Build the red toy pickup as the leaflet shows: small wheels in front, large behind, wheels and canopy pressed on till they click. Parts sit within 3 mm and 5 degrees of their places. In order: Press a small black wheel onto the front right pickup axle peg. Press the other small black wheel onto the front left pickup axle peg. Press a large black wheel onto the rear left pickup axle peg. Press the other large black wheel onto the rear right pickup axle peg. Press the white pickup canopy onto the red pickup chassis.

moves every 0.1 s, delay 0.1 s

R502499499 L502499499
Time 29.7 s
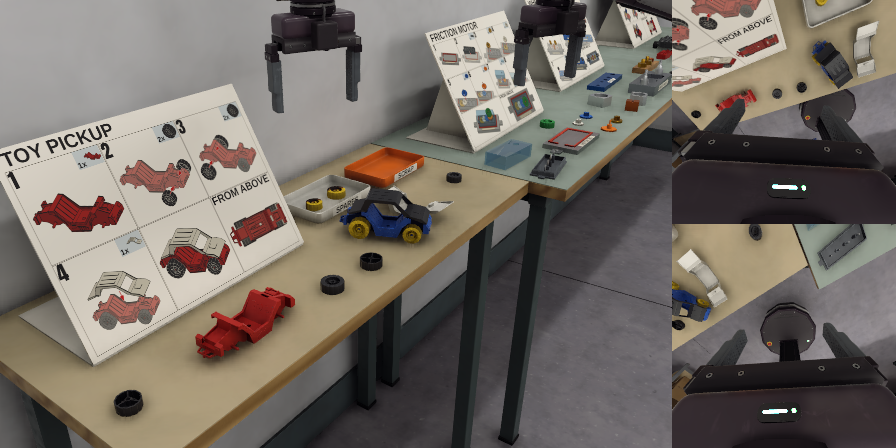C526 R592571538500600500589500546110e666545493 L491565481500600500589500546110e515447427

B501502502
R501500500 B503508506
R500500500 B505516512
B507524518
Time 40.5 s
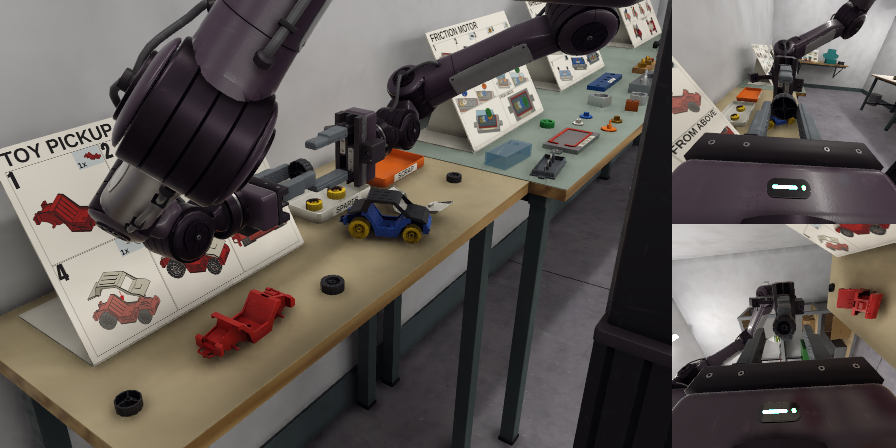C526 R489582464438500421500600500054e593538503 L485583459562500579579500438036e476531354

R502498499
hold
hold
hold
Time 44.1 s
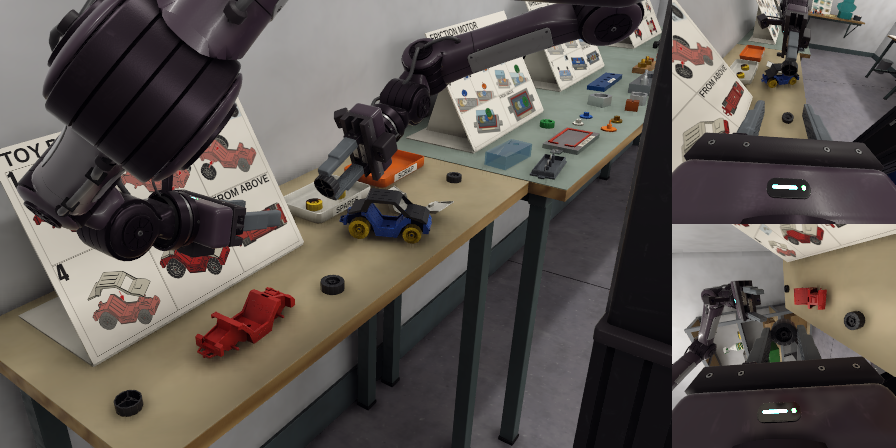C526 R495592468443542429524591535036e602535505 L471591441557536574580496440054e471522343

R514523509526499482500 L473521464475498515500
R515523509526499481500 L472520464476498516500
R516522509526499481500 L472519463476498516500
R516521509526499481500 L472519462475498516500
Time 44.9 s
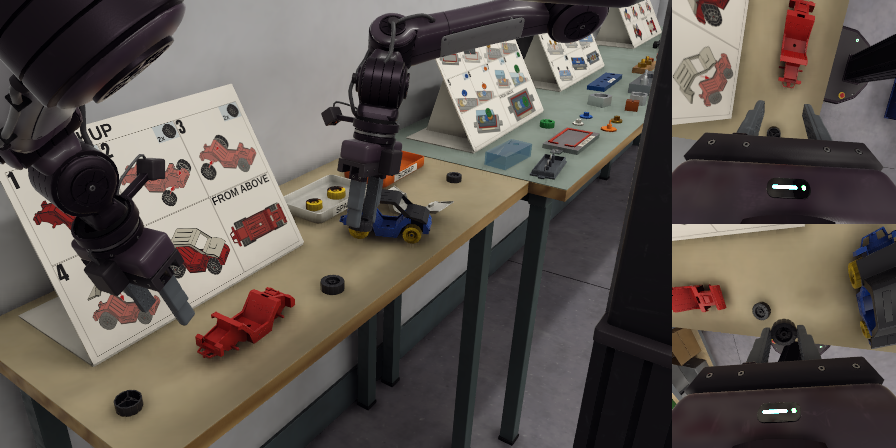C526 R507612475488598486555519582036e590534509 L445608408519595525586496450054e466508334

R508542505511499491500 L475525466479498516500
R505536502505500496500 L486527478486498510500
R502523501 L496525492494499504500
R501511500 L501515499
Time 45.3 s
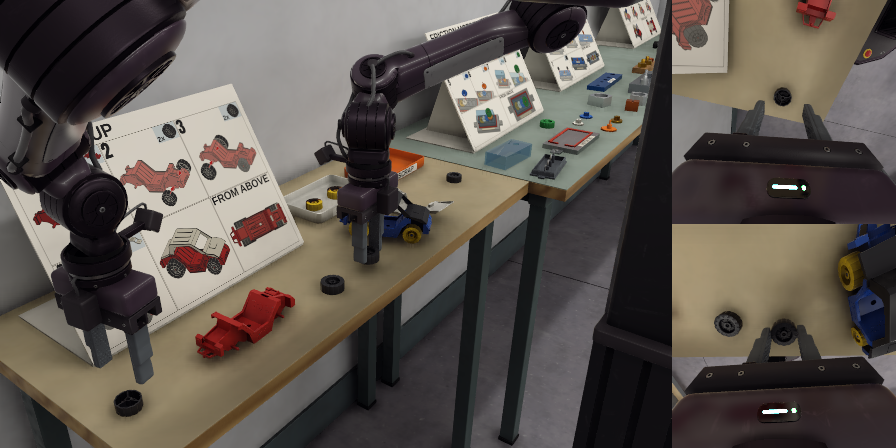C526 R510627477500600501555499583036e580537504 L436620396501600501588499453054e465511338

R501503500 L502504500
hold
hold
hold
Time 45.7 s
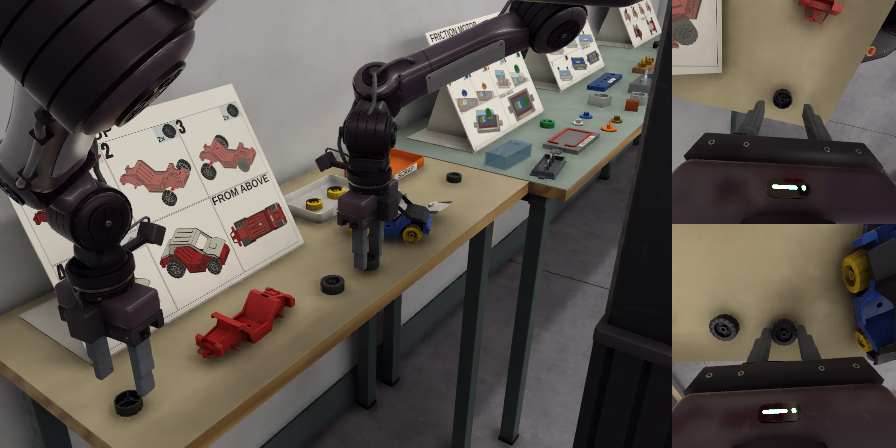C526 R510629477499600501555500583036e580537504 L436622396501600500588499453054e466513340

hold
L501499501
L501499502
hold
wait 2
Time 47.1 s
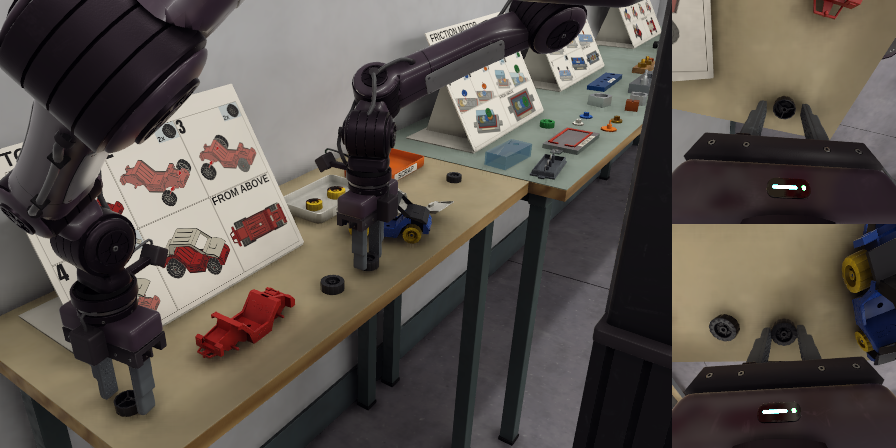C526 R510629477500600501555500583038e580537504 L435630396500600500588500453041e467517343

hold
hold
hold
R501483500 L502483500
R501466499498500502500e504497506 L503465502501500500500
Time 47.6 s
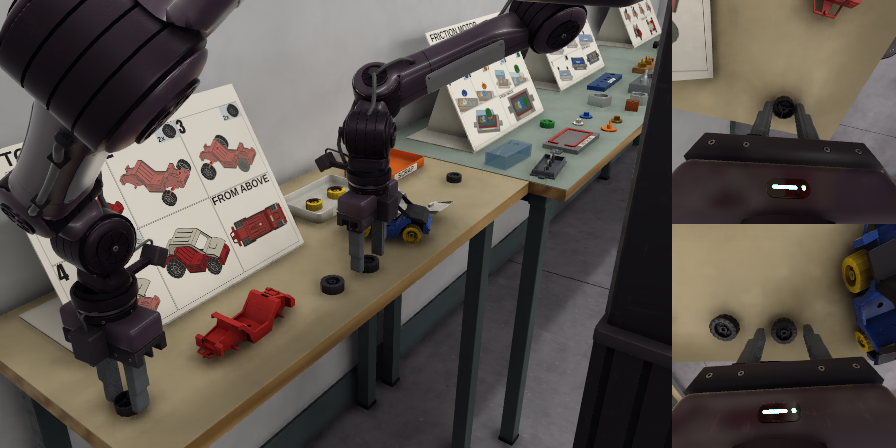C526 R510629477500600501555500583054e580537504 L435629396500600500588500453031e467517343

R496459494492500507500 L509455510507501495500
R491461490485501512500 L517454519514502489500
R487469487479501515500 L523464526519503485500
R485478486476501517500 L527477531523503483500
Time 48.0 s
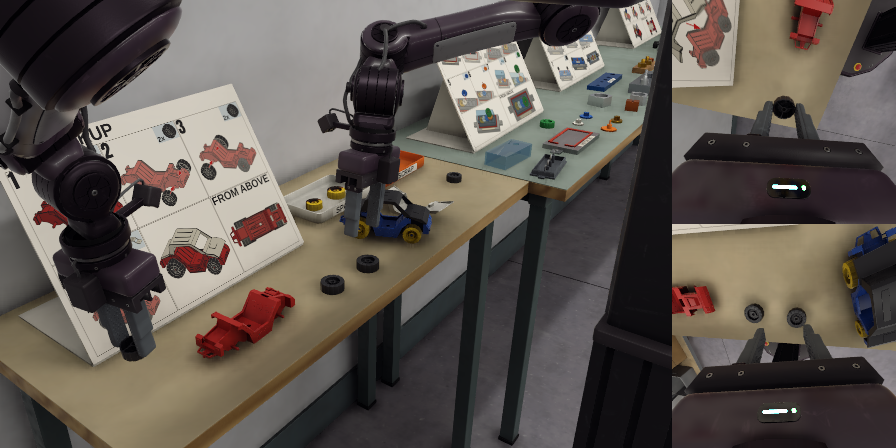C526 R507612474487598485555520581054e586535508 L440610402510599514587498451031e466508336

R483482486476501518500 L528483534525503482500
R483481486476501518500 L527482533526503482500
R483480486475502518500 L527482533526503483500
R484480487475502519500 L528481533526503483500
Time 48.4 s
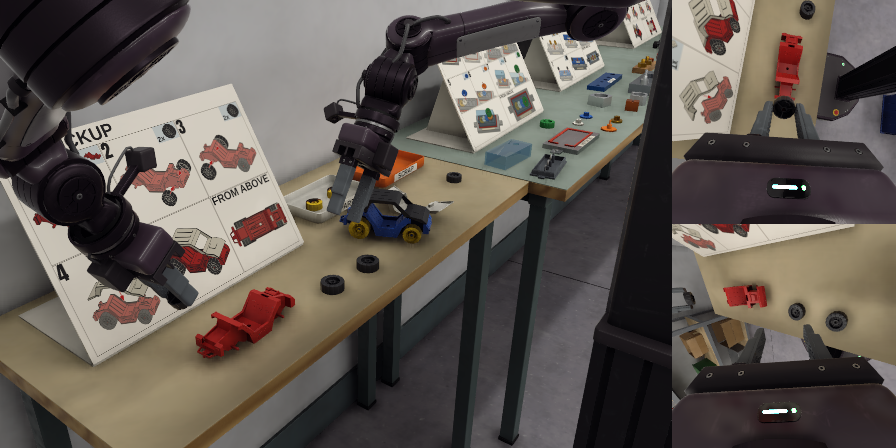C526 R499604468463580453545560566054e597534509 L451603416536581546584494445031e467508333

R485480488475501519500 L527480532526502483500
R486479488475501518500 L526480531526502483500
R486478489475501517500 L526480530526501484500
R486478489476500517500 L525479530526501484500
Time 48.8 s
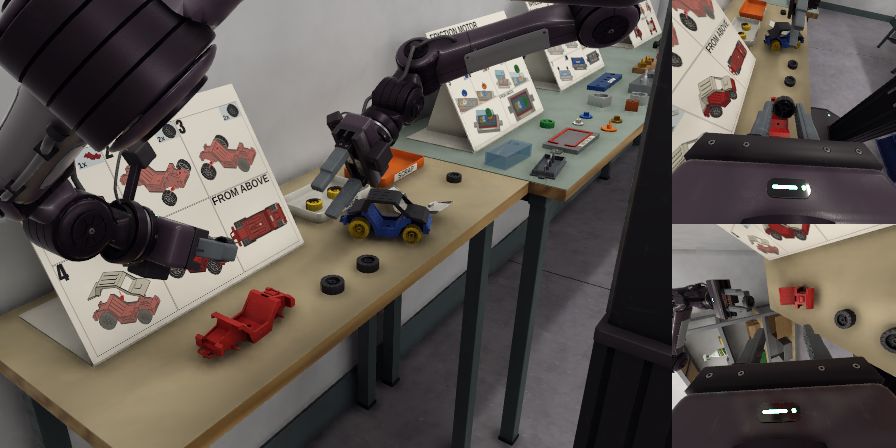C526 R492595462444545430526589537054e600535505 L463594429555546570580495440031e469515338

R485478487476500517500 L526479530526501484500
R483479484477500516500 L526480531524501485500
R483485481484500511500 L524486528517500490500
R485493480493500505500 L520492523509500495500
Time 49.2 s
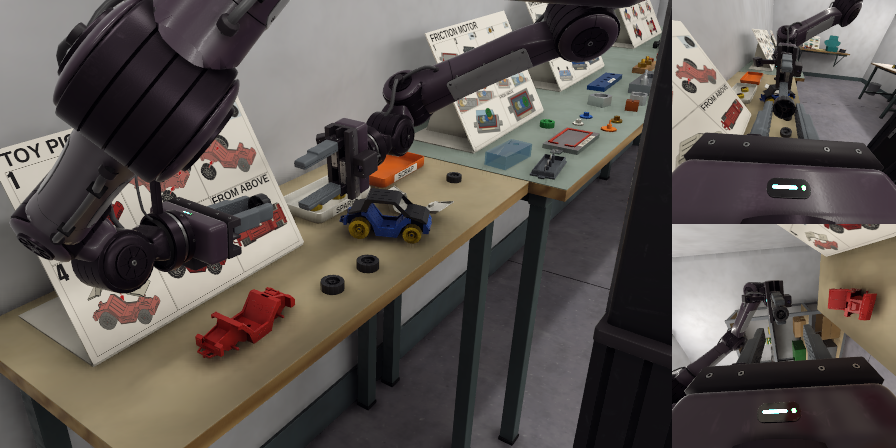C526 R484586456438505421503600504054e592540500 L473586443562505578579499438031e470524349

R492497487498500502500 L513496512
hold
R501499500
hold
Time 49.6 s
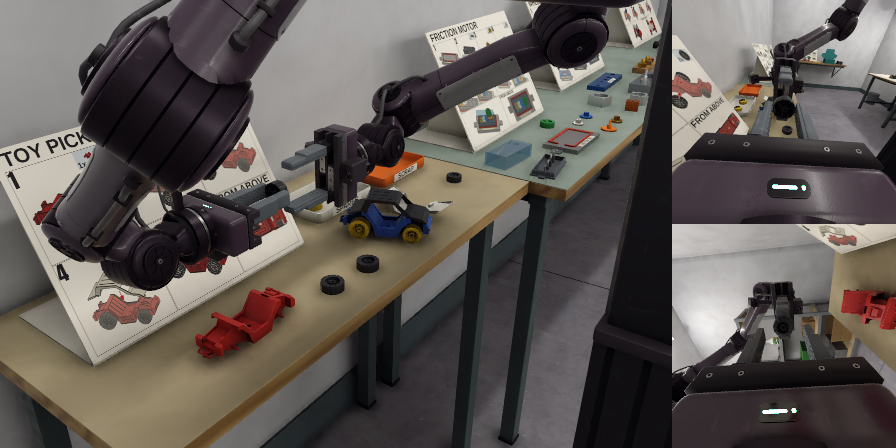C526 R481585452438500421500600500054e587541497 L477585447562500579579500438031e472527352

hold
hold
R498499495
R495498490
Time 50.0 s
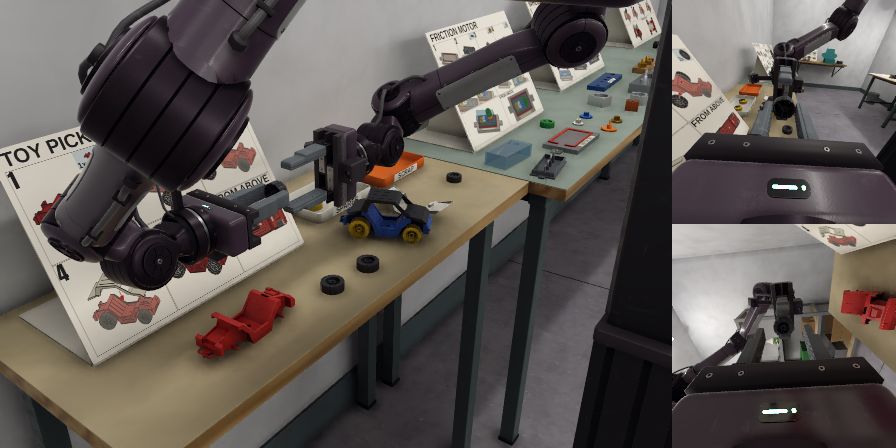C526 R481585452438500421500600500054e586541497 L477585447562500579579500438031e472527352

R494498489
R495499491500500500461
R497499495
hold
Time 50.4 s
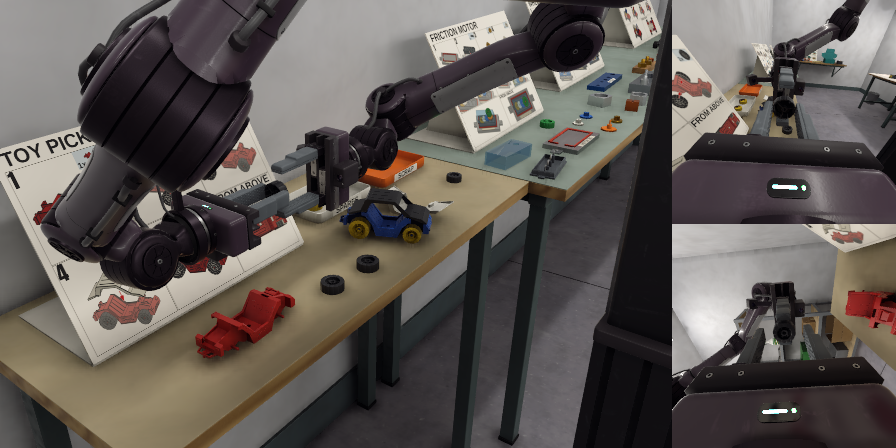C526 R478585447438500421500600500054e584542495 L477585447562500579579500438031e472527352

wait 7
R502499501
hold
hold
L501500500500500500523
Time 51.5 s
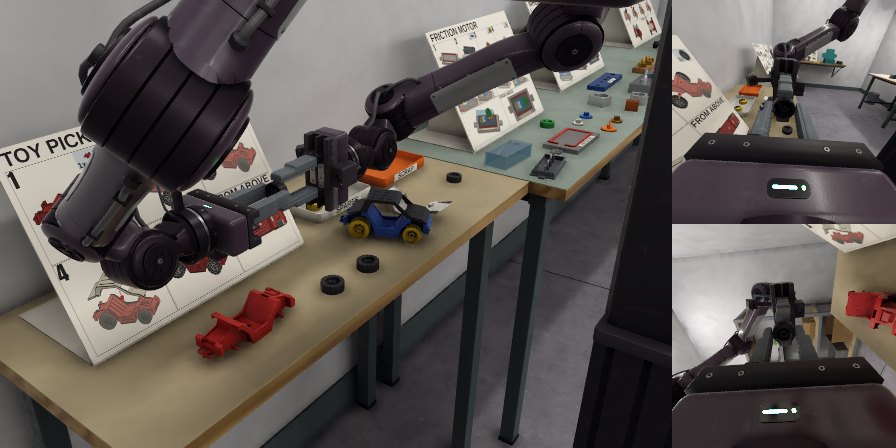C526 R477585448438500421500600500032e584542494 L477585447562500579579500438031e472527352

hold
hold
hold
hold
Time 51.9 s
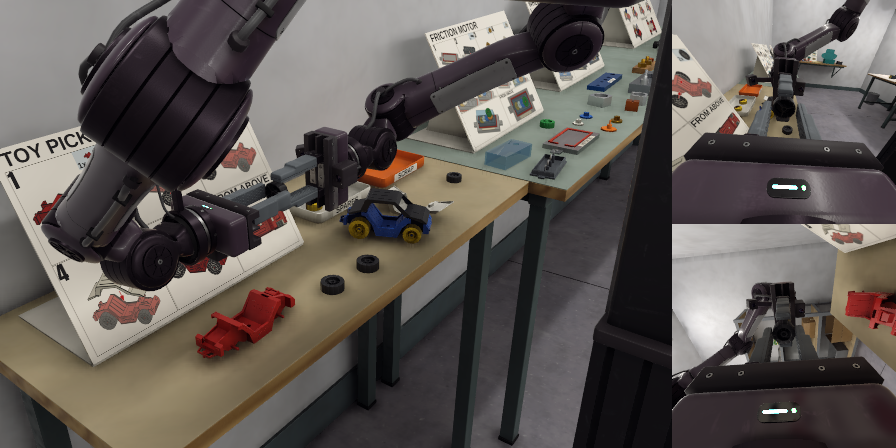C526 R477585448438500421500600500032e584542495 L477585447562500579579500438042e472527353

hold
R503499502 L500499498
R512499514502500499500 L492500487498500502500
R521498528506500497500 L484503477494500505520
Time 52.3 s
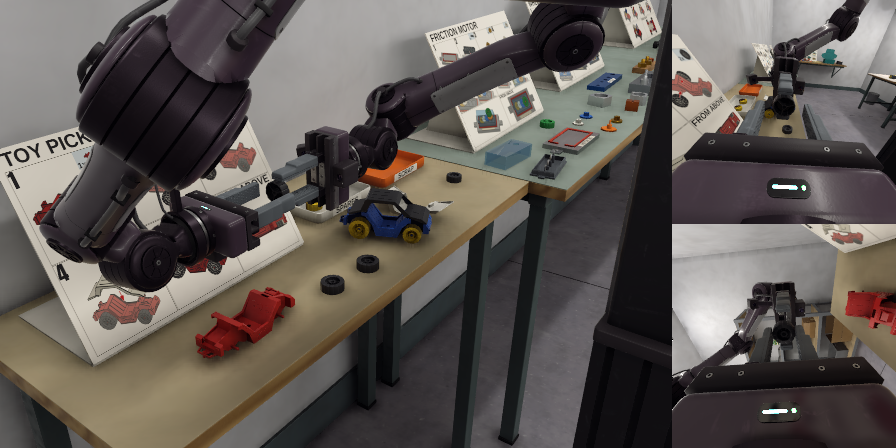C526 R478585449438500421500600501032e585542495 L476585446562500579579500438054e471527353

R525494535515500493500 L488510482486500510500
R524491537523499488500e535480529 L497516492478500516500
R525489538527498486500 L500518497474500519500
R524489539528498486500 L498518497473499520500
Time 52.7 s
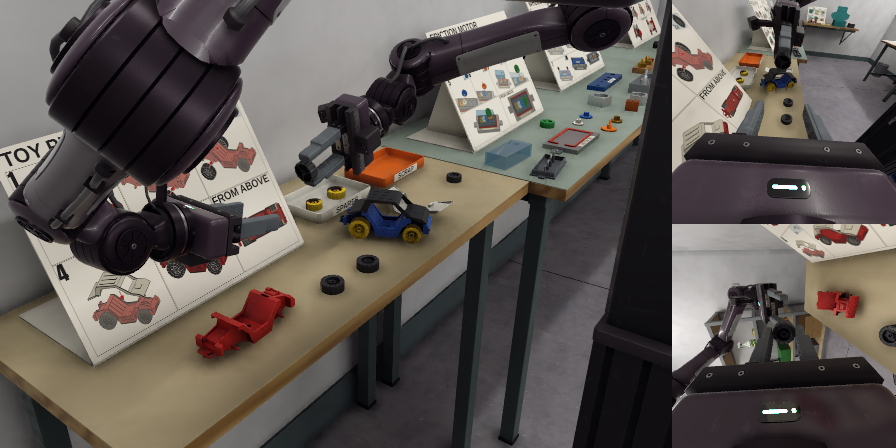C526 R490582466442535427516593532032e601534507 L472592440558537573579499438070e472521341

R523489539528497485500 L497518497473499520500
R522489538526496485500 L497518496473499519500
R519491532521497488500 L497517495474499519500
R514494523515497491500 L497517493474499520500
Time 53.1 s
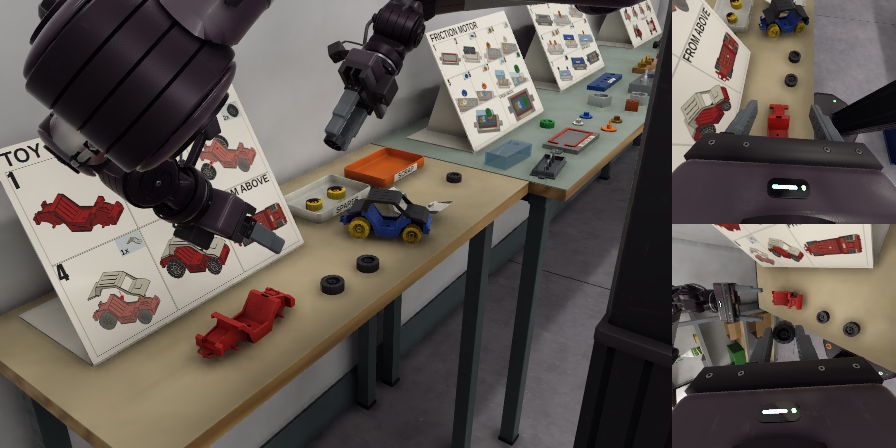C526 R498577481454568443530572562032e604525517 L471599439543572554580497440074e471518339

R508496511508498495500 L497516493474499520500
R503498503 L496515493473499520500
L496517493473499520500
L496519493475500519500
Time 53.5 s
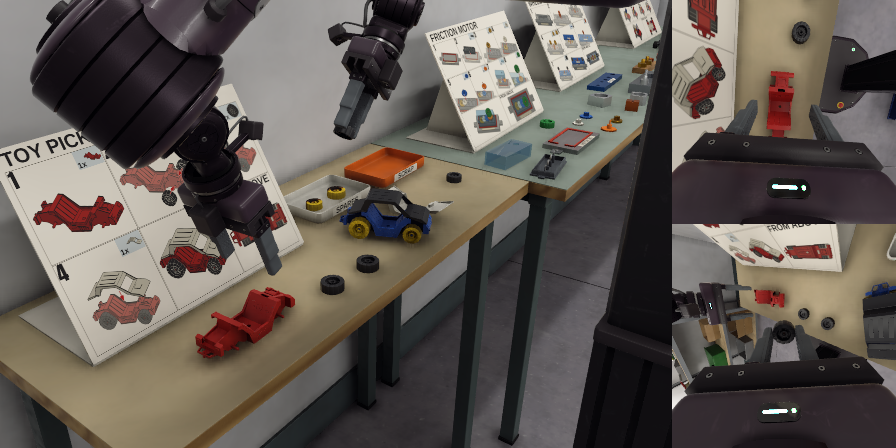C526 R501576486460577450533563570032e602521521 L469606436516596521582499442074e468521347

L497525495483500513500
L498528497492500507500
R501499498 L500519497
hold
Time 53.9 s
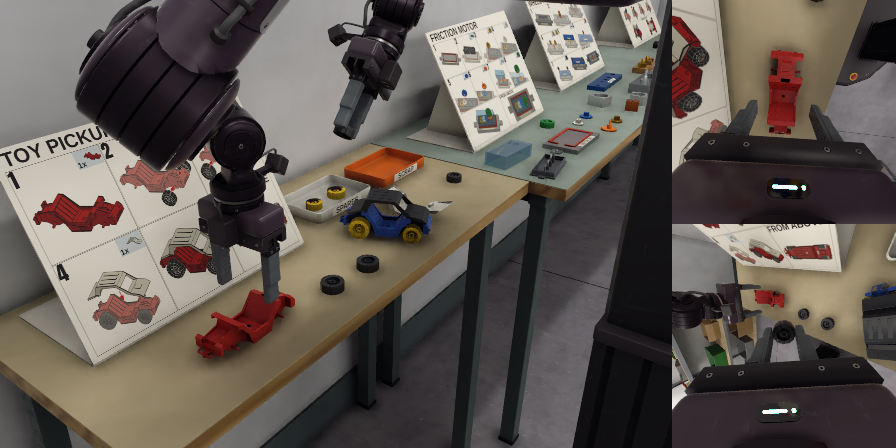C526 R501576486460576449533564570032e602521521 L467616434500600500582500443074e468527361

hold
hold
hold
hold
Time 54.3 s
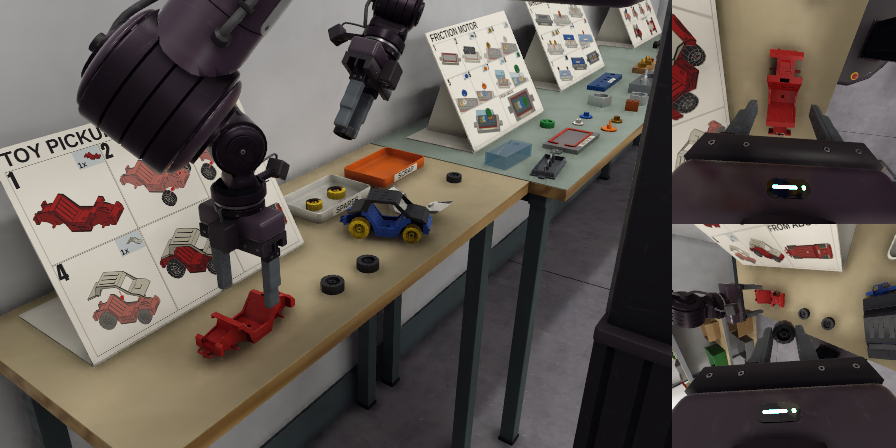C526 R501576486460576449533564570032e602521521 L467617434500600500582500443074e468528361

R500500498 L501500499
R500500497
hold
hold
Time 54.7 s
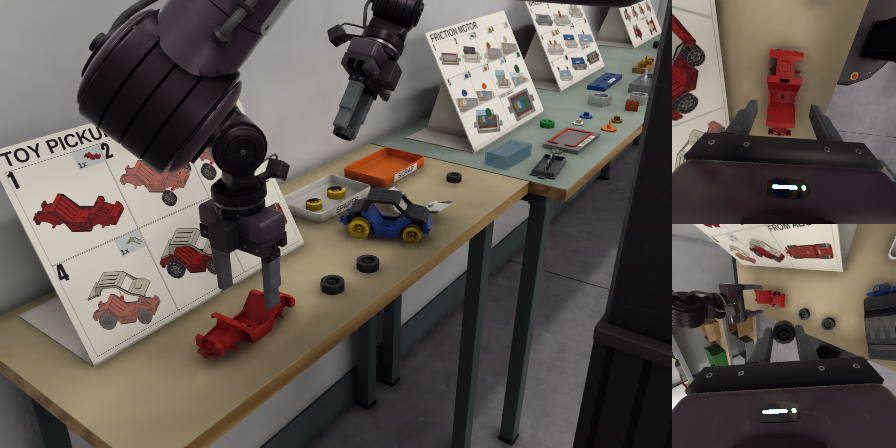C526 R501577485460576449533564570032e602522520 L467617434500600500582500443074e468528361

hold
L500509499
L499519499
L499523499
L499522500
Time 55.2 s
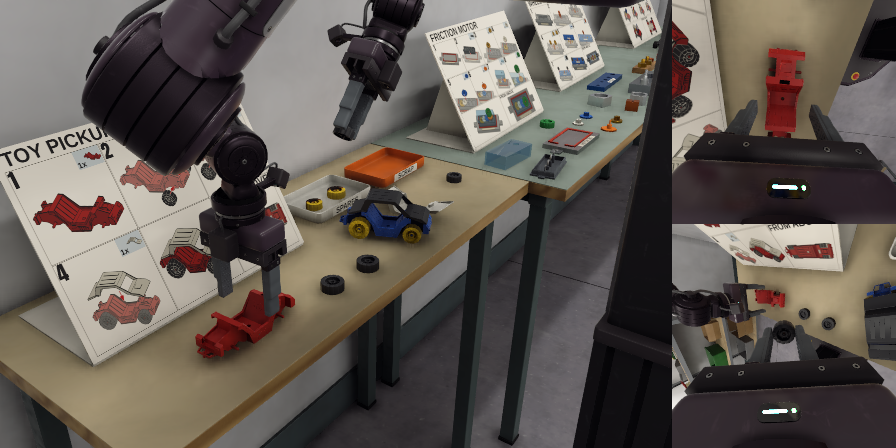C526 R501577485460576449533564570032e602522520 L467621434500600500582500443074e469528362

L500520500
L500517500500501501460
L500510499500501501460
L500502499500500500460
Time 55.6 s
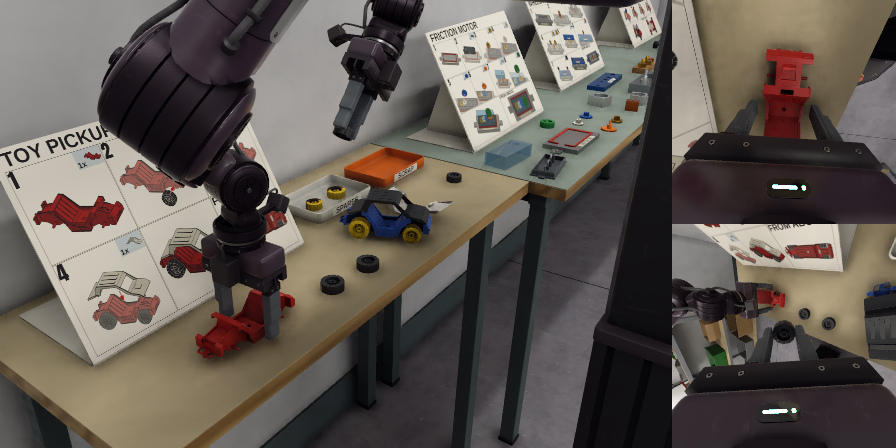C526 R501577485460576449533564570032e602522520 L467631434500600500582500442074e471530364

hold
L500499499500500500465
hold
hold
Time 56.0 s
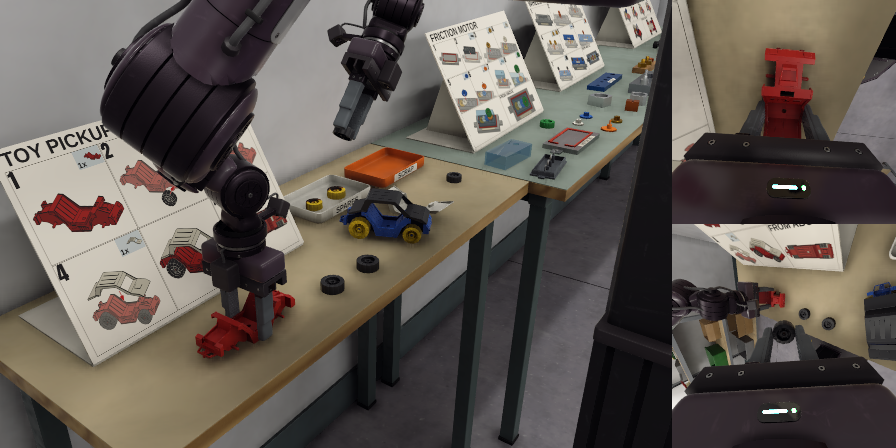C526 R501577485460576449533564570032e602522520 L466631434500600500581500442049e471530364

hold
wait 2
L501481500
L502464501501498499500
L506458508504490496500e494493493
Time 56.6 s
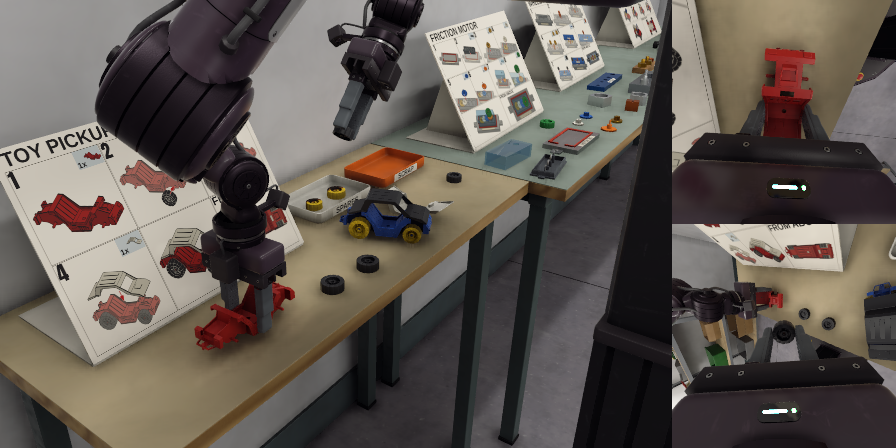C526 R501577485460576449533564570032e602522520 L466626435500600500582500442049e470530363

L512461516507482493500
L514474521509477490500
L517488524509474488500
L518494525509473486500
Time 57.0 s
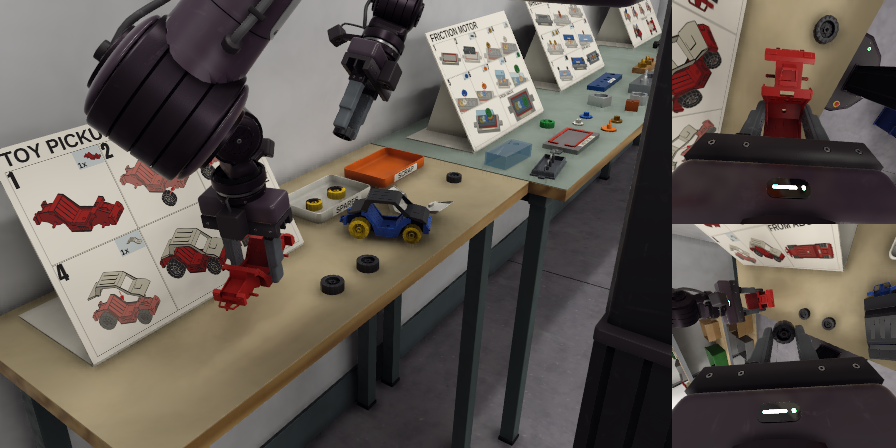C526 R501577485460576449533564570032e602522520 L471613442510599512594495467049e470528360

L517494526509473485500
L516494525508474484500
L517494525506475482500
L517494524505476481500
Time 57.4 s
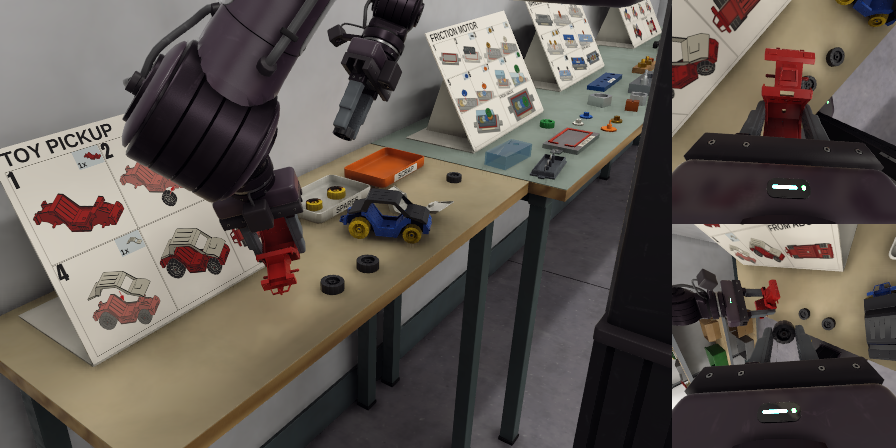C526 R501577485460576449533564570032e602522520 L479610453524592531596473505049e475533359

L517494524505476480500
L516493524504477479500
R500500499500501500500 L516493524503478478500
R496505502497506496500 L516493524502479478500
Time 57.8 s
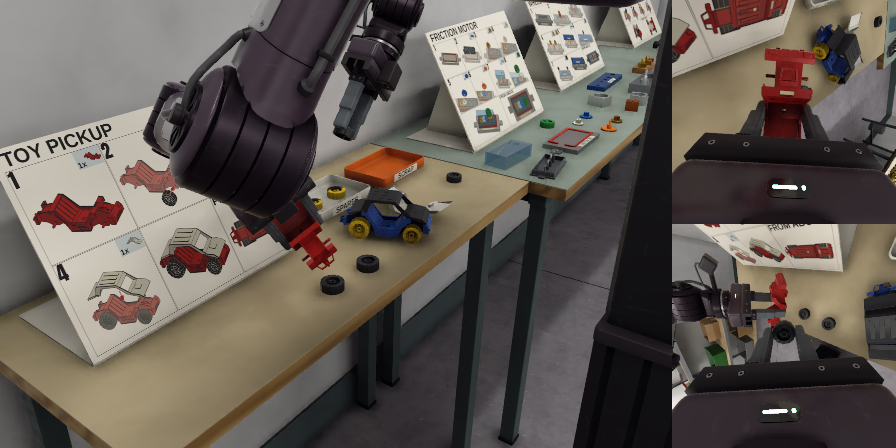C526 R501577485460576449533564570032e602522520 L486607464538580547576444534049e482537362

R491510505494512492500 L515493523501481478500
R487515508491517489500 L512494518501485481500
R483519508490520486500 L509495513500490486500
R480525504490521486500 L505497506500495493500
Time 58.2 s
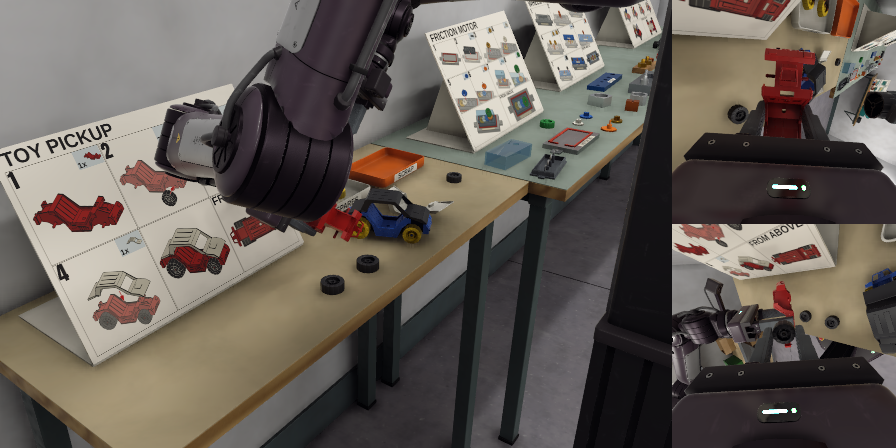C526 R496582488460576449555564554032e598524519 L492605474546566559544425549049e489542366

R479530499491519488500
R483528492494512492500
R488522488
R495511491
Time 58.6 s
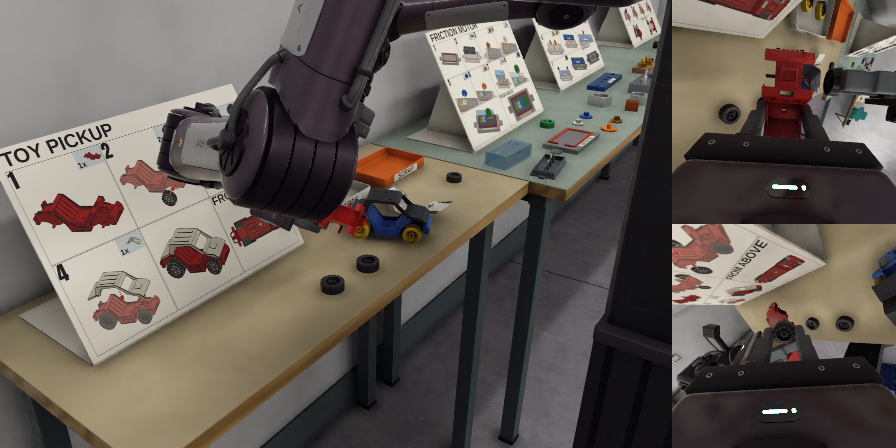C526 R487594487461576449574559532032e588530514 L492605475547564560540424551049e490542367

R499503497
hold
hold
R501500499500501500500
